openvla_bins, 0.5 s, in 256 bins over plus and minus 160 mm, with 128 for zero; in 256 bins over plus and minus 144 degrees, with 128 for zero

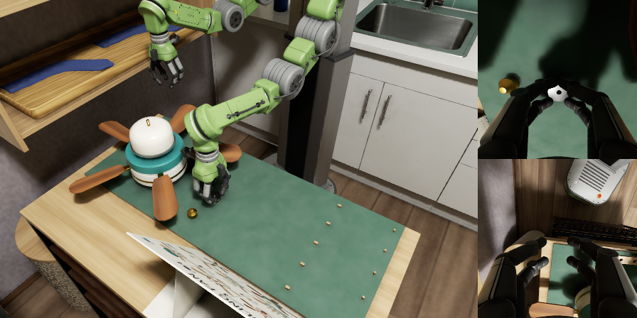R -249 -277 1237, 3 72 69, 89 29 -35, 31, tips 18 -24 146, 18 23 146, -18 23 146, -18 -23 146. L -75 99 996, 3 72 69, 58 -58 58, 0, tips 19 8 144, 18 -6 146, -18 -14 146, -18 20 146. Base. Camera 786, -3 -72 -69

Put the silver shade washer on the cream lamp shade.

128 128 128 128 128 128 63 128 128 128 128 128 128 128 128 128 128 128 128 117 93 103 128 128 128 0 127 130 129 128 125 130 128 125 129 128 131 129 128 128 128
